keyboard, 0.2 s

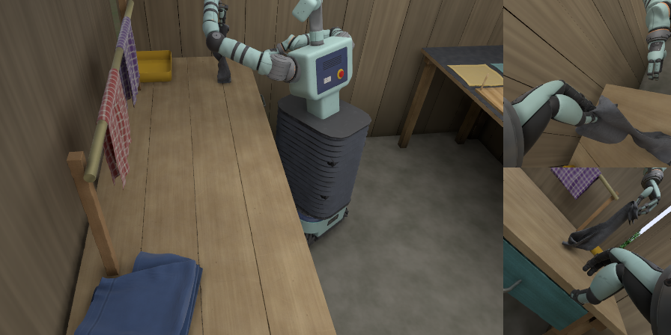R 103 1030 2091, -42 91 -7, -90 -42 -13, 40, tips 13 13 104, 18 66 105, 4 66 105. L -127 796 2069, 2 100 0, -31 0 -95, 1, tips 11 -30 106, 18 -43 106, 4 -44 106. Base. Camera 1893, 2 66 75, 100 -4 0

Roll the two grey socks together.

L> a9 r23 w14 q2 x1
